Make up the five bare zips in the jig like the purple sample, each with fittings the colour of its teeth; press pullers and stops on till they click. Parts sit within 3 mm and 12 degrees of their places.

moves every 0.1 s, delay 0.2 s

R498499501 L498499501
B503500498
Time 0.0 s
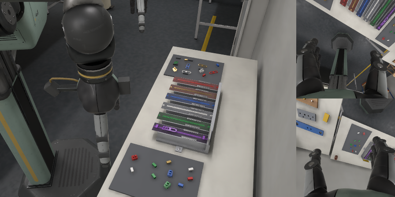C542 R479603339499600500490500599126t500425645i523574647m500574647r477574647e405524337 L494599467500600500509500400126t500576645i523426647m500426647r477426647e448511528

L499499501 B509501492
B518503483
B527504475
R503500502 B535504469
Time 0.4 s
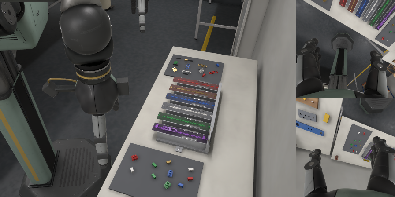C542 R478603338499600500491500600126t500425645i523574647m500574647r477574647e406524337 L496599465501600500508500400126t500576645i523426647m500426647r477426647e450511528

B542504464
B549505458
B551505455
B552505453
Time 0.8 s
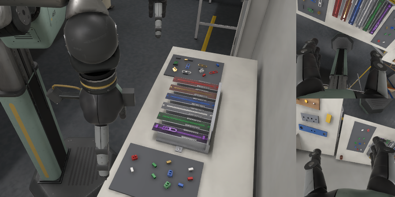C542 R482603331499600500501500600126t500425645i523574647m500574647r477574647e409524338 L512599456500600500498500400126t500576645i523426647m500426647r477426647e470512523

B554505452
B552505453
B549505456
B545505460
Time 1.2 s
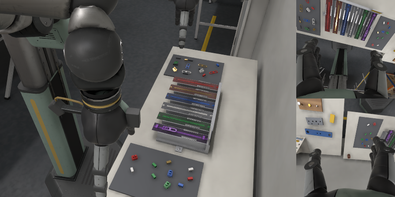C542 R484603319499600501518500598126t500425645i523574647m500574647r477574647e413524338 L535599437500600500481500402126t500576645i523426647m500426647r477426647e508511509

B539504465
B532504471
B525503478
B516502486
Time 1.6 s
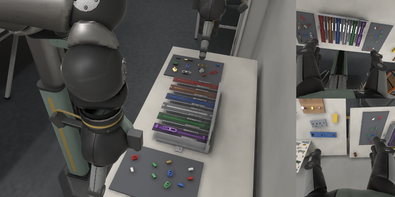C542 R485603312499600501528500596126t500425645i523574647m500574647r477574647e415524338 L547600425500600500472500404126t500576645i523426647m500426647r477426647e525511500

B507501494
hold
hold
Li500499500r500499500
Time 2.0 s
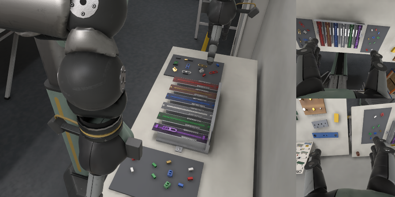C542 R485603309499600501531500595126t500425645i523574647m500574647r477574647e417524337 L551600419500600500468500405126t500576645i523426647m500426647r477426647e534511494

Li500492496r500492496
Li500484492r500484492
Li500481489r500481489
Li500485491r500485491
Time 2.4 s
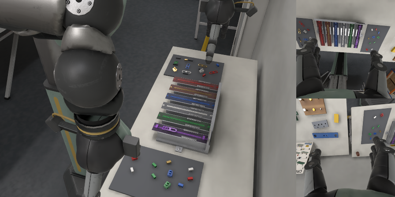C542 R485603309499600501531500595126t500425645i523574647m500574647r477574647e417524337 L550599420500600500468500405126t500576645i523422645m500426647r477422645e534511494

Li500487491r500487491
Li500490493r500490493
hold
hold
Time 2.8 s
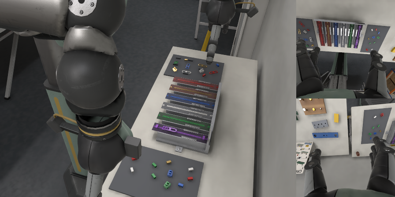C542 R485603309499600501531500595126t500425645i523574647m500574647r477574647e417524337 L550599420500600500468500405126t500576645i523400631m500426647r477400631e534511494

Ri500502499r500502499 Li500498498r500498498
Ri500509496r500509496
Ri500514493r500514493
Ri500522487r500522487
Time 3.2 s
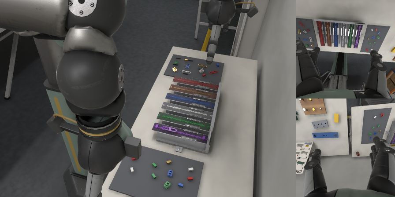C542 R485603309499600501531500595126t500425645i523575646m500574647r477575646e417524337 L551599420500600500468500405126t500576645i523399631m500426647r477399631e534511494

hold
Ri500513491r500513491
Ri500508493r500508493
hold
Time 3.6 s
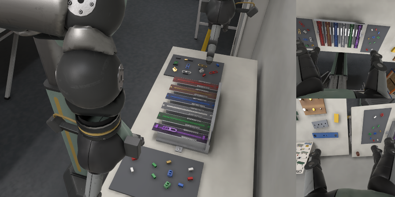C542 R485603309499600501531500595126t500424645i523596634m500574647r477596634e417524337 L551599420500600500468500405126t500576645i523399631m500426647r477399631e534511494

Ri500503497r500503497
Ri500502499r500502499
R498501502
R497504502501500499500
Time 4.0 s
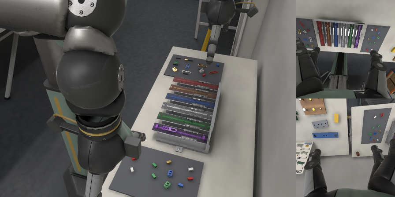C542 R485603309499600501531500595126t500424645i523602629m500574647r477602629e417524337 L551599420500600500468500405126t500576645i523399631m500426647r477399631e534511494

R495507502502500499500
R493510502502501499500
R493514503503501499500
R493518504504500498500
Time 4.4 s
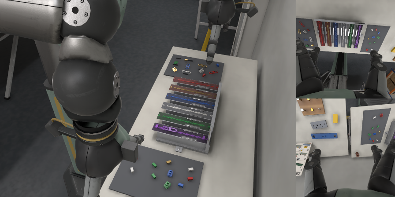C542 R484605310500600503531497595126t500424645i523603629m500574647r477603629e416526337 L551599420500600500468500405126t500576645i523399631m500426647r477399631e534511494

R493522506505500498500
R494525509506500498500
R496529513507499498500e494527490
R499532516507498498500e494531489
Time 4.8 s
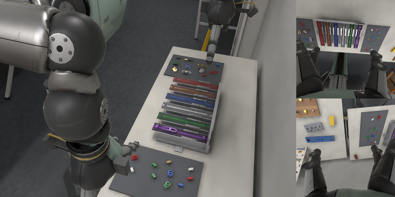C542 R481615311503599510531490594126t500424645i523603629m500574647r477603629e412533334 L551599420500600500468500405126t500576645i523399631m500426647r477399631e534511494

R502534520508497497500e497534489
R506535525509495497500e499535489
R510536530508493497500e503537489
R514535535508492497500e508539489
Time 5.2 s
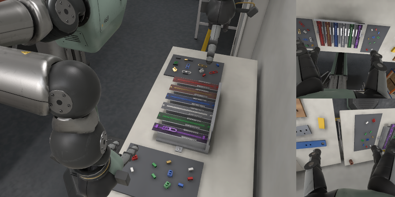C542 R481629319506597522527477593126t500424645i523603629m500574647r477603629e409545330 L551599420500600500468500405126t500576645i523399631m500426647r477399631e534511494

R519534541509491497500e515539489
R522531544508489496500e519538490
R524529548507487496500
R527524552506485496500e530535492
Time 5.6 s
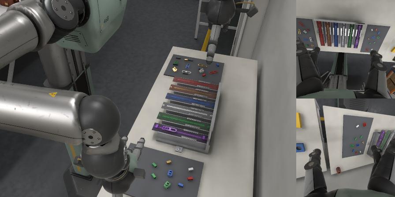C542 R489645335506593536514464592126t500424645i523603629m500574647r477603629e412561325 L551599420500600500468500405126t500576645i523399631m500426647r477399631e534511494

R526521554505484497500e536529493
R525517555504482496500e540522495
R525513557503480496500e546519497
R520509553501480497500e546514500
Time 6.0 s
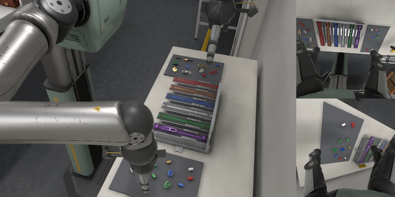C542 R500656358502590545490456589126t500424645i523603629m500574647r477603629e424576322 L551600420500600500468500405126t500576645i523399631m500426647r477399631e534511494

R516507549499479497500e548507502
R513505545497479496500e550500504
R510503540495479496500e549492506
R506502533493479497500e549488509
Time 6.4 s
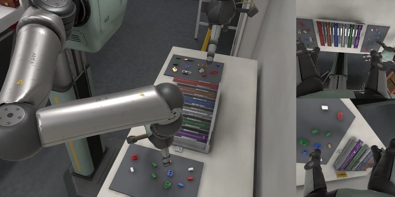C542 R509660380491589544460457581126t500424645i523603629m500574647r477603629e445582322 L551600420500600500468500405126t500576645i523399631m500426647r477399631e534511494

R503501525492480498500e547483511
R501501518491481498500e543478512
R500501511489481497500e540473514
R499499503488483498500e535472515
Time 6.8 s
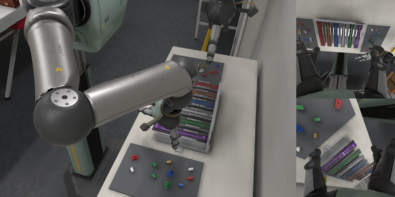C542 R511661393483594530435467568126t500424645i523603629m500574647r477603629e466577326 L551599420500600500468500405126t500576645i523399631m500426647r477399631e534511494

R498498496487485498500e532469519
R498498491487486499500e528469519
R499496487487487499500e523470518
R500495484487488499500e521471520
